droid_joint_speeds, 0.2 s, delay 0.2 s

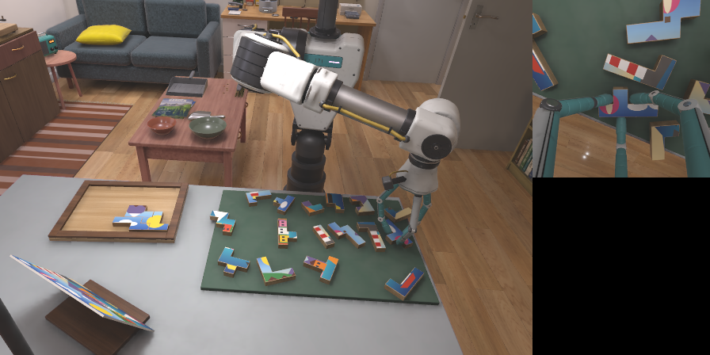R joints 109 -9 -105 74 -72 77 75, 451 239 25, 0 0 -100, -100 -7 0, 29, tips 0 -21 199, 18 10 199, -19 11 199. Torso joints 276. Base. Camera 1127 24 615, -81 -13 -58, -18 98 4

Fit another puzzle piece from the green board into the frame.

[0.05, 0.01, 0.04, 0.00, 0.04, 0.05, -0.01, 0.86, 0.000, 0.000, 0.000, 0.000, 0.000, 0.000, 0.000, 0.000, 0.000, 0.000, 0.000, 0.000, 0.00]
